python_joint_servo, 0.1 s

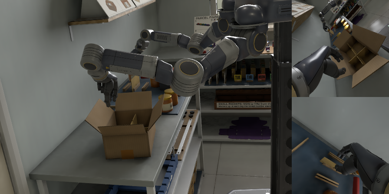R joints 52 67 -44 40 51 -62 -18, 627 -550 126, 0 0 -100, 99 -16 0, 28, tips 15 25 124, 24 68 126, 6 69 125, -10 40 66, -21 39 59. L joints 39 81 -58 44 104 -100 -92, 587 263 241, 14 -11 -98, 15 99 -9, 28, tips 15 -25 124, 24 -68 125, 6 -68 126, -10 -40 67, -21 -39 60. Torso joints 549. Base. Camera 297 1455 668, 12 -94 -33, -99 -9 -11
right.servo_j([0.908, 1.175, -0.765, 0.700, 0.895, -1.081, -0.318])
right.gripper.move(0.028)
right.move_thumb(0.015, 0.025, 0.124)
right.move_index(0.024, 0.068, 0.126)
right.move_middle(0.006, 0.069, 0.125)
right.move_ring(-0.010, 0.040, 0.066)
right.move_little(-0.021, 0.039, 0.059)
left.servo_j([0.676, 1.414, -1.005, 0.774, 1.807, -1.753, -1.607])
left.gripper.move(0.028)
left.move_thumb(0.015, -0.025, 0.124)
left.move_index(0.024, -0.068, 0.125)
left.move_middle(0.006, -0.068, 0.126)
left.move_ring(-0.010, -0.040, 0.067)
left.move_little(-0.021, -0.039, 0.060)
torso.move(0.549)
base.move(0.000, 0.000, 0.000)

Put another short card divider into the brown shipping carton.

right.servo_j([0.912, 1.164, -0.765, 0.703, 0.893, -1.074, -0.322])
right.move_middle(0.006, 0.068, 0.125)
left.move_thumb(0.015, -0.026, 0.124)
left.move_ring(-0.010, -0.040, 0.066)
left.move_little(-0.021, -0.040, 0.060)
